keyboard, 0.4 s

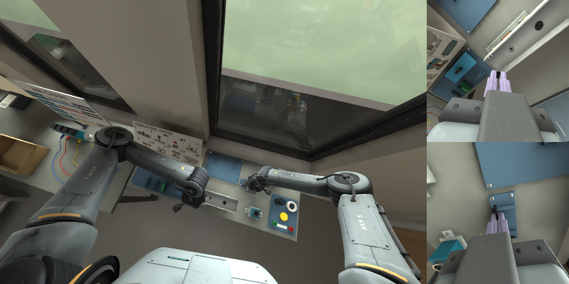R 221 951 65, 0 100 0, 29 0 96, 5. L -73 762 2, 0 100 -1, 35 -1 -94, 9. Base. Head 8 69. Camera 967, 0 93 36, 100 0 0

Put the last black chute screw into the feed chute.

R> x5 L> d49 f20 s7 q12 x9
